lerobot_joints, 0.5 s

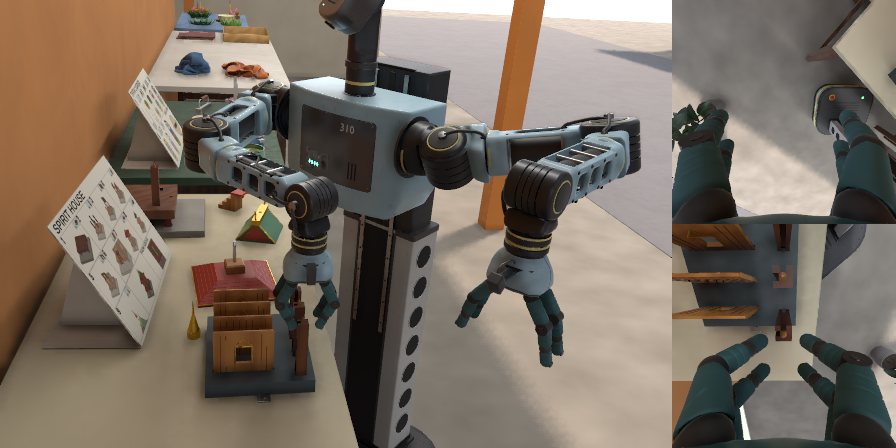R joints 86 -14 -92 75 86 -88 -51, 362 163 902, 0 0 -100, -77 64 -1, 32, tips 19 -24 131, 19 24 131, -19 23 131, -19 -24 131. L joints 56 116 -53 115 -75 89 -87, 303 506 1006, 0 0 -100, 0 -100 0, 112, tips 19 66 131, 19 -66 131, -19 -66 131, -19 66 131. Torso joints 667. Base. Camera 1068 800 1500, -71 -58 -40, -65 75 6
{"right_j1.pos": 85.8, "right_j2.pos": -14.1, "right_j3.pos": -91.9, "right_j4.pos": 75.2, "right_j5.pos": 86.0, "right_j6.pos": -88.2, "right_j7.pos": -50.7, "right_grip.pos": 29, "right_thumb_x.pos": 18.7, "right_thumb_y.pos": -24.0, "right_thumb_z.pos": 131.2, "right_index_x.pos": 18.6, "right_index_y.pos": 24.1, "right_index_z.pos": 131.2, "right_middle_x.pos": -18.6, "right_middle_y.pos": 23.4, "right_middle_z.pos": 131.1, "right_ring_x.pos": -18.6, "right_ring_y.pos": -23.9, "right_ring_z.pos": 131.1, "left_j1.pos": 56.0, "left_j2.pos": 116.1, "left_j3.pos": -53.2, "left_j4.pos": 114.5, "left_j5.pos": -74.7, "left_j6.pos": 89.1, "left_j7.pos": -87.0, "left_grip.pos": 100, "left_thumb_x.pos": 18.6, "left_thumb_y.pos": 66.1, "left_thumb_z.pos": 131.0, "left_index_x.pos": 18.6, "left_index_y.pos": -66.2, "left_index_z.pos": 131.0, "left_middle_x.pos": -18.6, "left_middle_y.pos": -66.2, "left_middle_z.pos": 131.0, "left_ring_x.pos": -18.6, "left_ring_y.pos": 66.2, "left_ring_z.pos": 131.0, "t1.pos": 667.4, "forward.pos": 0.0, "left.pos": 0.0, "turn_left.pos": 0.0}

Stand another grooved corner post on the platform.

{"right_j1.pos": 82.3, "right_j2.pos": -14.4, "right_j3.pos": -95.0, "right_j4.pos": 74.1, "right_j5.pos": 83.5, "right_j6.pos": -85.3, "right_j7.pos": -51.5, "right_grip.pos": 1, "right_thumb_x.pos": 18.7, "right_thumb_y.pos": -11.0, "right_thumb_z.pos": 129.7, "right_index_x.pos": 18.6, "right_index_y.pos": 9.1, "right_index_z.pos": 129.3, "right_middle_x.pos": -18.6, "right_middle_y.pos": 8.8, "right_middle_z.pos": 129.2, "right_ring_x.pos": -18.6, "right_ring_y.pos": -8.9, "right_ring_z.pos": 129.2, "left_j1.pos": 56.0, "left_j2.pos": 116.1, "left_j3.pos": -53.2, "left_j4.pos": 114.5, "left_j5.pos": -74.7, "left_j6.pos": 89.1, "left_j7.pos": -87.0, "left_grip.pos": 100, "left_thumb_x.pos": 18.6, "left_thumb_y.pos": 66.1, "left_thumb_z.pos": 131.0, "left_index_x.pos": 18.6, "left_index_y.pos": -66.2, "left_index_z.pos": 131.0, "left_middle_x.pos": -18.6, "left_middle_y.pos": -66.2, "left_middle_z.pos": 131.0, "left_ring_x.pos": -18.6, "left_ring_y.pos": 66.2, "left_ring_z.pos": 131.0, "t1.pos": 667.4, "forward.pos": 0.0, "left.pos": 0.0, "turn_left.pos": 0.0}
